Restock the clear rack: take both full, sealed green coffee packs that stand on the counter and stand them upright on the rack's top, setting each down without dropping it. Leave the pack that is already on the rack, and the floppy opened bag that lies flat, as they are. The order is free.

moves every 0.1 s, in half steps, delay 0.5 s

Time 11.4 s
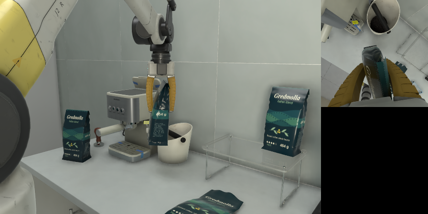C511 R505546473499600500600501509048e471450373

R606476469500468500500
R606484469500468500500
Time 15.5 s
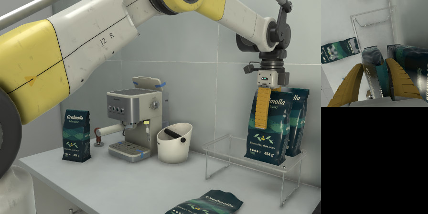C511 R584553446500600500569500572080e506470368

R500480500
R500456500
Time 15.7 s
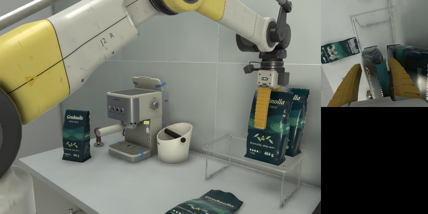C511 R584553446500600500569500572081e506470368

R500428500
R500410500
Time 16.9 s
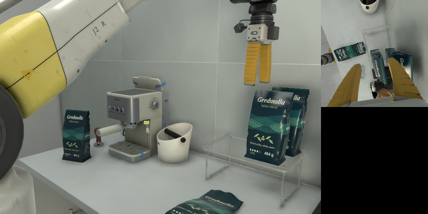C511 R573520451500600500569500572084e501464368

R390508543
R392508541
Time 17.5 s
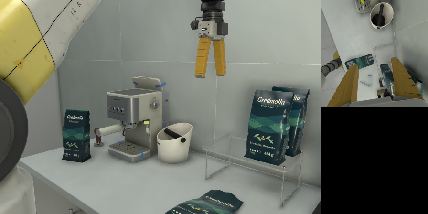C511 R540517465501600500569500572095e484453369

R388514537521474523500
R386514536519474525500
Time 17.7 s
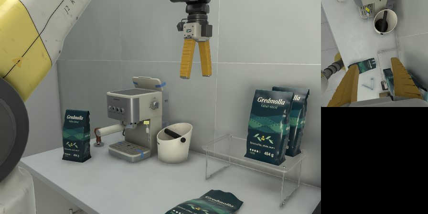C511 R529518469500600500569500572095e480451369

R386514534517474529500
R388514533513474531500
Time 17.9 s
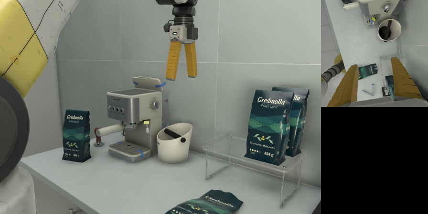C511 R518520473498600505565497576095e475448369

R388516533509476530500
R390518533505480526500
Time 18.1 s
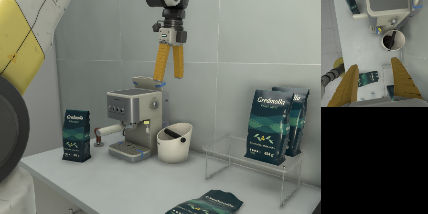C511 R506521477491599511559496581095e472446367

R392518533503488516500
R394520535502494508500
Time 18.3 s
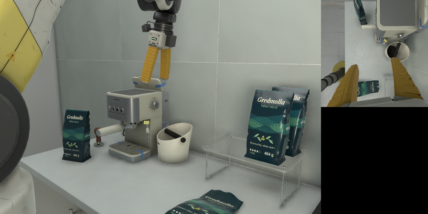C511 R495523480481597516552496585095e470445366

R392524537
R396526541
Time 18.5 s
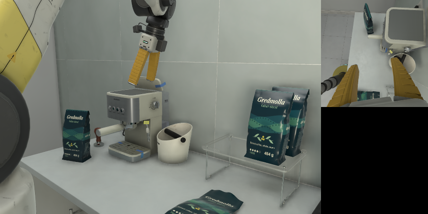C511 R483524484470594517544497590095e468445368

R400530547
R405534553
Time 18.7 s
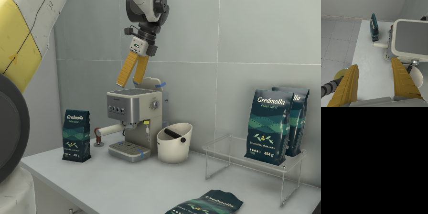C511 R471526487461591516538500592095e467447371

R411542562
R424550570
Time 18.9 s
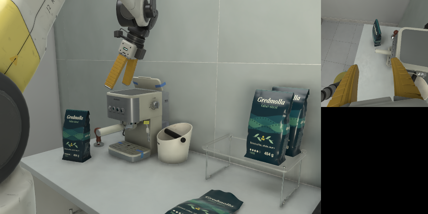C511 R460528491460590516537500593095e464449373

R438556571
R451558568
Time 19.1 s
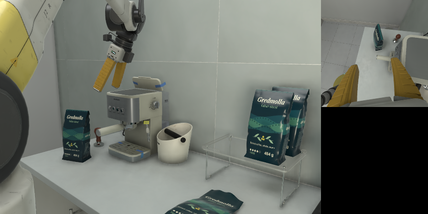C511 R450531495460590516537500593095e460451376

R468554548
R478544531
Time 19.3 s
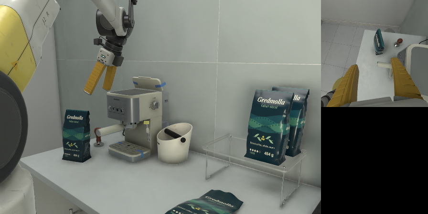C511 R440535501460590516537500593095e457455380

R491526514
hold
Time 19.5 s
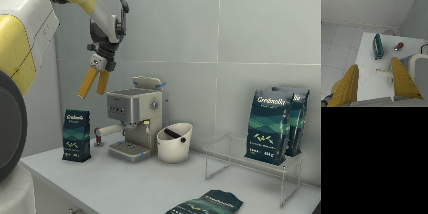C511 R433540508460590515537501593095e454462386

R502500500
hold
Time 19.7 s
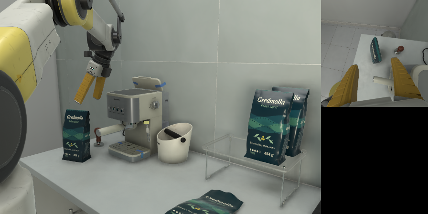C511 R428546514460590515537501593095e452472393

R498502502
R490518506500498500500
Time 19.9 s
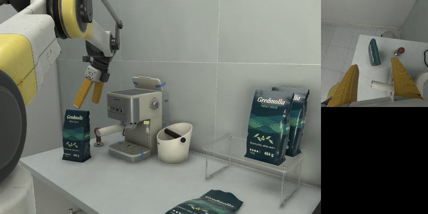C511 R426550517459590516537500593095e450478396

R480536509500496500500
R469558513500494500500
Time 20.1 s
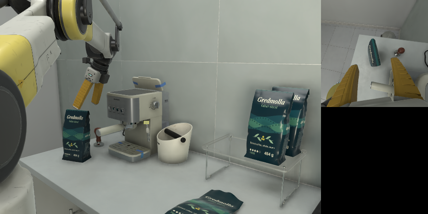C511 R426551517459590516537500593095e450479396

R463572514
R461578512
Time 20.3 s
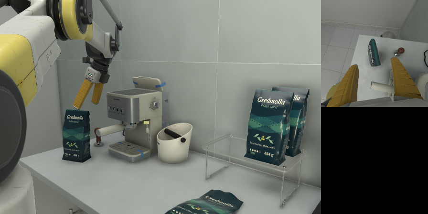C511 R426551517459590516537500593095e450479396

R465574512500498500483
R471562511
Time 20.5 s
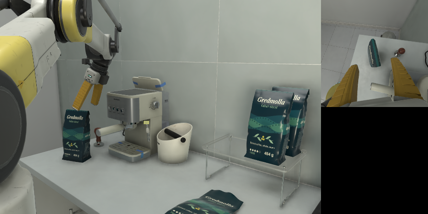C511 R424553518459590516536500593095e450481397

R478550509
R482540505
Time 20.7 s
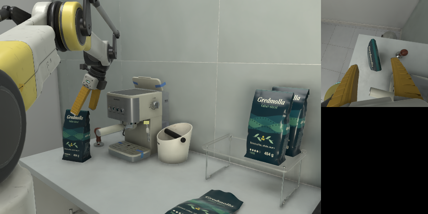C511 R421559519459590515534500594095e449485398

R486532505
R492518504
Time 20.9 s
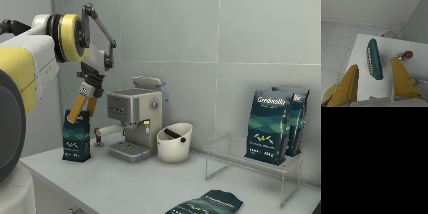C511 R417567520459590515534500594095e447491400

hold
hold
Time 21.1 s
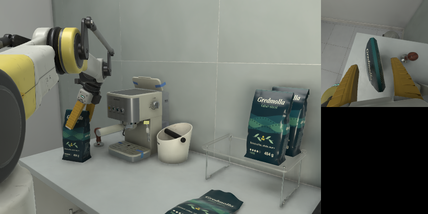C511 R414573521459590514533500594095e446498402

R500500500500500500463
hold
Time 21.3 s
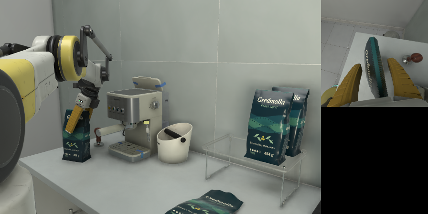C511 R412577522459590514533500594079e445502403

R500500500
hold
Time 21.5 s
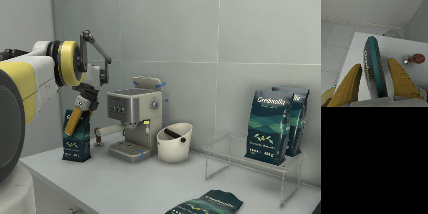C511 R412579522459590514533500594078e444505403

hold
hold
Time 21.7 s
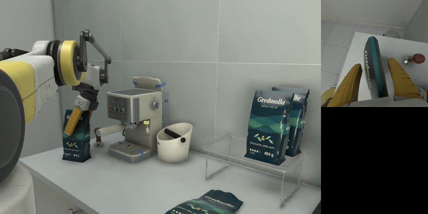C511 R412579522459590514533500594078e444505403

R500498500
R500482500
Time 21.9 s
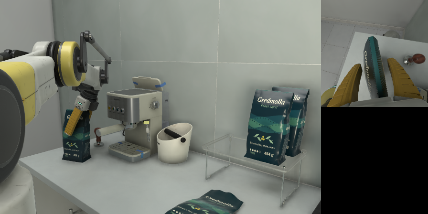C511 R412579522459590514533500594078e444505403

R500462500
R500440494
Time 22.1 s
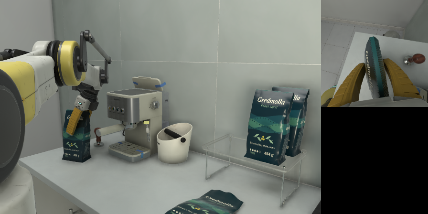C511 R412579522459590514533500594047e444505403

R500424490
R501422484
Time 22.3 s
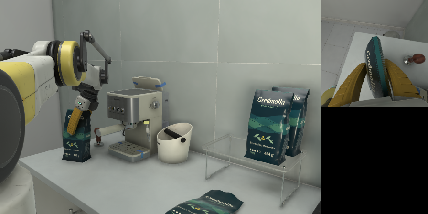C511 R412579522459590514533500594046e444505403

R501434484
R501462488
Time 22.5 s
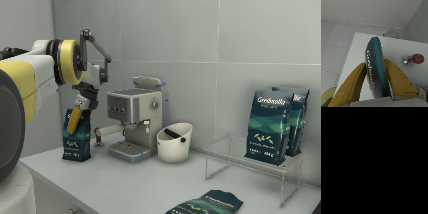C511 R412577522459590514533500594046e444504403

hold
hold
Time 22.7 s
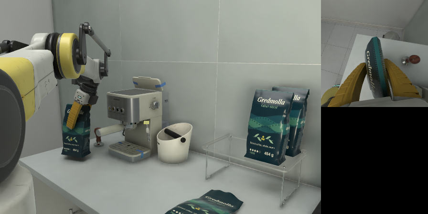C511 R412571522459590514533500594046e444501402

hold
hold
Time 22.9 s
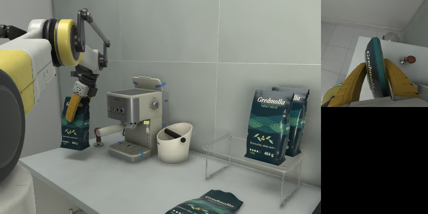C511 R412563520459590514533500594046e444494401

R498476490500502500500
R499454482
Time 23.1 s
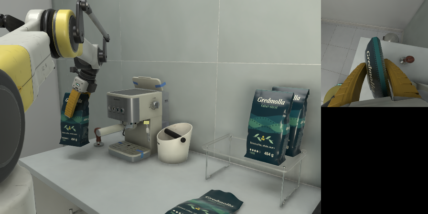C511 R412560519459590514533500594046e444489400

R501426470500506500500
R506408466500510500500
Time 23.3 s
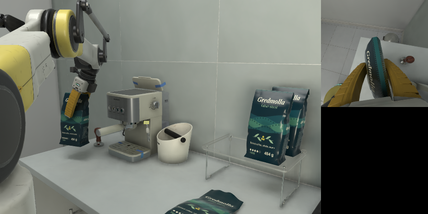C511 R412560519459590514533500594046e444489400

R510398464498514498500
R516390465496520498500
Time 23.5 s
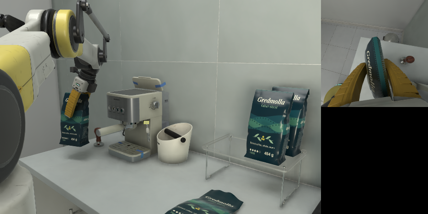C511 R412560519459590514533500594046e444489400

R524390465496526498500
R534392470496532496500
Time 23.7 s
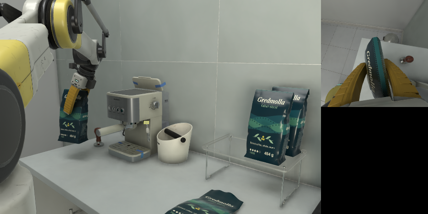C511 R411555517459590515534500594046e444484398

R543396474496536496500
R553402477496538496500
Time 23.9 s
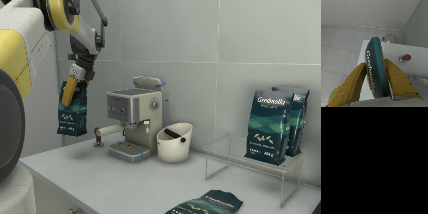C511 R412545514460590517538500592046e444474394

R565414481496538496500
R577420482496540496500
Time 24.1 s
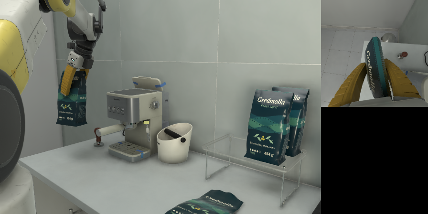C511 R414534510462591518545501589046e445466389

R587434484498540498500
R597446485498540498500
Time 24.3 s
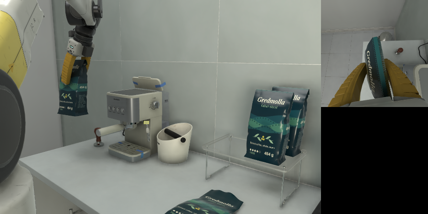C511 R418523507466591521556501583046e445458383

R605460483498540496500
R607470483498540496500
